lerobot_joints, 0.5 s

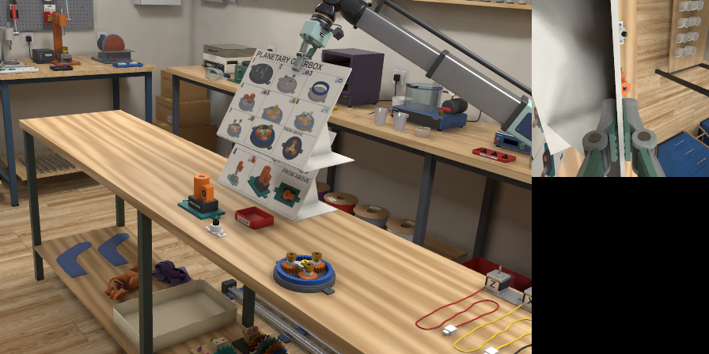R joints 17 117 227 227 26 -100 38, 914 -164 464, 36 34 -87, 63 60 50, 2. Torso joints 613. Base. Camera 845 1560 707, 8 -94 -32, -99 -10 5
{"j1.pos": 17.2, "j2.pos": 116.6, "j3.pos": 226.9, "j4.pos": 227.0, "j5.pos": 26.0, "j6.pos": -99.6, "j7.pos": 37.7, "grip.pos": 2, "t1.pos": 612.7, "forward.pos": 0.0, "left.pos": 0.0, "turn_left.pos": 0.0}

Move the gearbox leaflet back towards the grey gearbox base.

{"j1.pos": 11.4, "j2.pos": 121.1, "j3.pos": 166.3, "j4.pos": 166.3, "j5.pos": 25.0, "j6.pos": -101.4, "j7.pos": 44.1, "grip.pos": 0, "t1.pos": 612.8, "forward.pos": 0.1, "left.pos": -0.1, "turn_left.pos": 0.0}
